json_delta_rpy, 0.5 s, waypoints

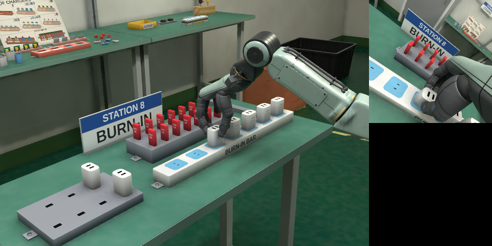R 513 -38 80, 1 0 -100, 94 -34 1, 23, tips 20 34 148, 31 77 150, 9 77 149, -13 52 67. Camera 119 976 540, 40 -84 -38, -91 -42 -3

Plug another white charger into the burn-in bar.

{"arm": {"position": {"x": -0.1, "y": 0.0, "z": -2.6}, "rotation": {"roll": -0.1, "pitch": 0.7, "yaw": 0.1}, "grip": 0.22, "thumb": {"thumb_x": 0.0, "thumb_y": -1.1, "thumb_z": 0.0}, "index": {"index_x": -0.1, "index_y": 1.2, "index_z": 0.0}, "middle": {"middle_x": -0.2, "middle_y": 1.5, "middle_z": 0.2}, "ring": {"ring_x": 0.0, "ring_y": 0.0, "ring_z": -0.1}}}
